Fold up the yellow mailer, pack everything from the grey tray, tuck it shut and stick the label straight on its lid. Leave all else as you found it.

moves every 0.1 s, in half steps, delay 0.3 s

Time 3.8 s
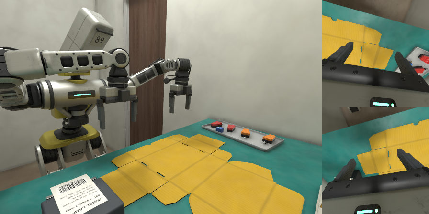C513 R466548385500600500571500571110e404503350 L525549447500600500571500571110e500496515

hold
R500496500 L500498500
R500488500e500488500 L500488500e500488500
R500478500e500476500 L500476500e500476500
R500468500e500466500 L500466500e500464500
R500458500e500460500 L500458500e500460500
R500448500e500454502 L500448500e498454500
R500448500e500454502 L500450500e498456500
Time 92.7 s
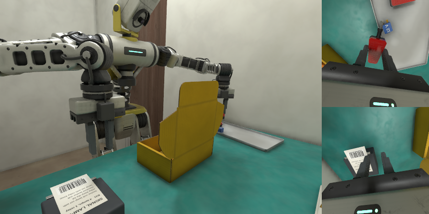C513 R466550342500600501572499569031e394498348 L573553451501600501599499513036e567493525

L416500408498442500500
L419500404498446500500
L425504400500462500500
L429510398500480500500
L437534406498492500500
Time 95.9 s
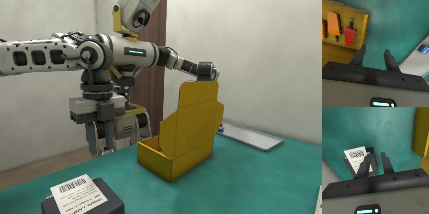C513 R466550342500600501572499569031e394498348 L547553427500600500565500576048e571507491

L563502604502450500500
L563504602500452500500
L565506602500452500500
L565508602502450500500
L563514600502450500500
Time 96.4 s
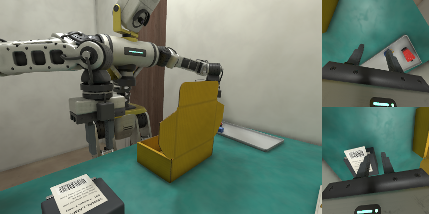C513 R466550342500600501572499569031e394498348 L565553454500600500525500597058e567496524

L561524598500452500500
L554548589500452500500
L544566571500454500500
L525548541500470498500
L508518514
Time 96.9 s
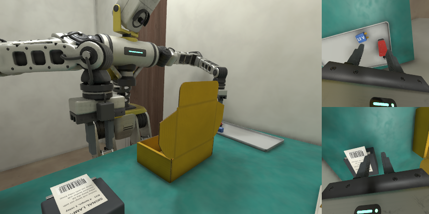C513 R466550342500600501572499569031e394498348 L582557481500600500480500598058e556480543

hold
L500500500
L500500500
L500502500500498500500
L500516500500488500500
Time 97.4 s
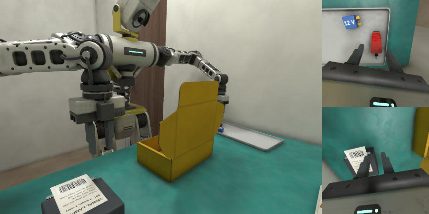C513 R466550342500600501572499569031e394498348 L586566488500600500463501593058e554478545

L500534502500476502500
L500542502500470500500
L500540502500470500500
L500538502500482500500
L500532502
L500518500
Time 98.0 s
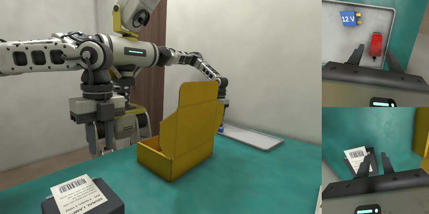C513 R466550342500600501572499569031e394498348 L587571489500600500449500586058e555481543

L500506500
hold
L500500500500500500464
hold
hold
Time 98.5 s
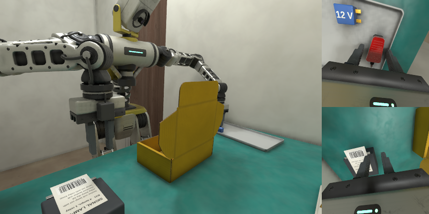C513 R466550342500600501572499569031e394498348 L587578489500600500443500582058e557484542

hold
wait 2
L500476500
L500450500
L500438500
L494444492500502502500
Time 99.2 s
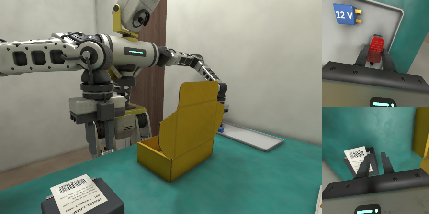C513 R466550342500600501572499569031e394498348 L586578489500600500443500582035e557484542

L467460461498520512500
L436478426495540520500
L421486406495546520500
L423486406498544512500
L430486408502538500500e538548443
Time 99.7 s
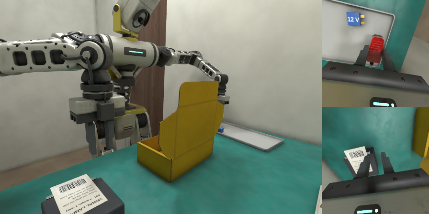C513 R466550342500600501572499569031e394498348 L584565486497600499447499585035e555479544

L434486408502532488500
L437484406501528478500
L437484406501526474500
L437480404497528476500
L433478402494534484500
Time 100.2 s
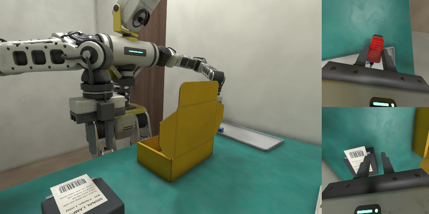C513 R466549342500600501572499569031e394498348 L564561461491600502483497598035e564492531

L429478402492540496500
L427480402490546506500
L427486404492550512500e497520396
L425494404494550512500e491514392
L425504404500550508500e481514384
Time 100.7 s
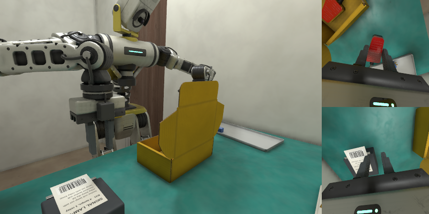C513 R466550342500600501572499569031e394498348 L546556435508600498513501599035e570506502

L427512406504548504500e469512379
L432520408508546500500
L438530414508542496500
L461554447504526496500
L485574480
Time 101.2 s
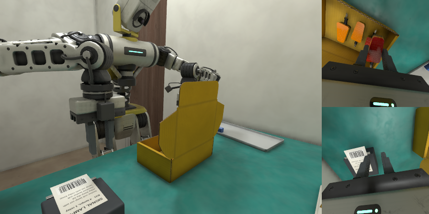C513 R466550342500600501572499569031e394498348 L526555410498600496555505583035e566511472

L502568500
L502544502
L502520502
hold
L500500502
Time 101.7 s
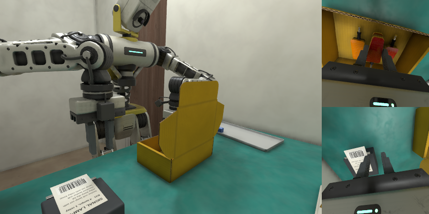C513 R466550342500600501572499569031e394498348 L517569398500600500571501571035e557516458

hold
L500500500502500500513
hold
hold
hold
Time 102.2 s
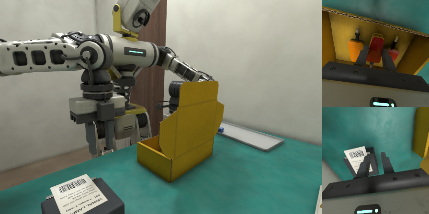C513 R466550342500600501572499569031e394498348 L517572398500600499571501571035e557517459

L500496500
L500472500
L502442502
L516420516e526460507
L535416535
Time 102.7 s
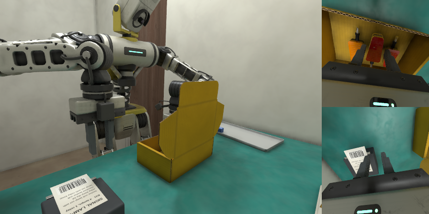C513 R466550342500600501572499569031e394498348 L517571398500600500571500571048e557517458

L560440560
L578470582500500500504
L588490592
L588498592
L586500590502502500500
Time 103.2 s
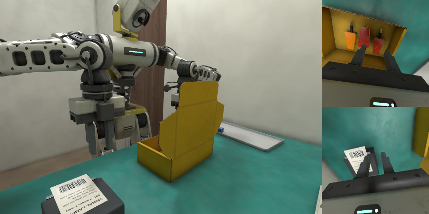C513 R466550342500600501572499569031e394498348 L526553407500600500571500571048e564509465

L586500590
L588500592502502500500
L586500592502502500500e491458614
L586500590500502500500e483454606
L588502590500502500500
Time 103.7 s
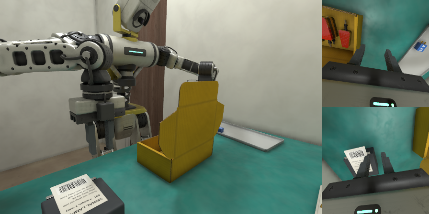C513 R466550342500600501572499569031e394498348 L550552431500600500571500570052e572503497

L588510590
L584524588500502500500
L572554576500504500500
L556574561
L533554533502502498500
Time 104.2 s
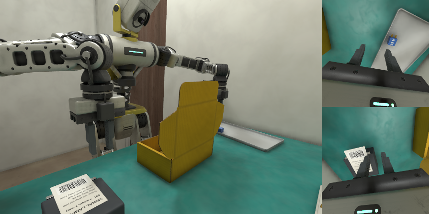C513 R466550342500600501572499569031e394498348 L574554455499600500573501569052e567492525

L510520512
L500502500
hold
L500506498
L498534498
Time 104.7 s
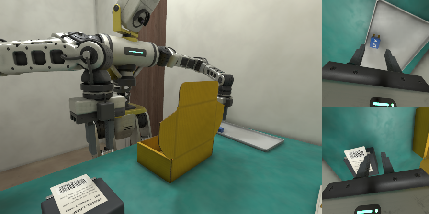C513 R466550342500600501572499569031e394498348 L584565466500600500574500567052e563491532

L498562498
L498562498
L500542500
L500520500
hold
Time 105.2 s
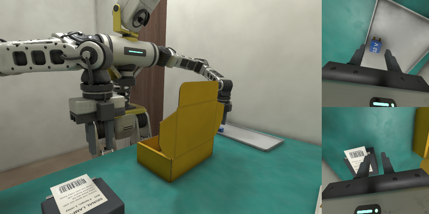C513 R466550342500600501572499569031e394498348 L584574466500600500574500567052e564493531

hold
L500498500500500500464
hold
L500500500
hold
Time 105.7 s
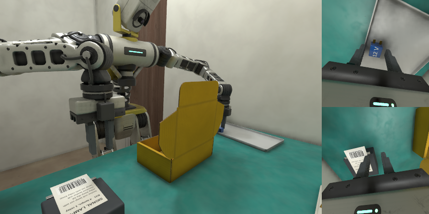C513 R466550342500600501572499569031e394498348 L584578466500600500574500567052e564495529

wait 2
L496448494
L488396486
L471382469500498500500
L453404451
L432438430500498502500e523508457
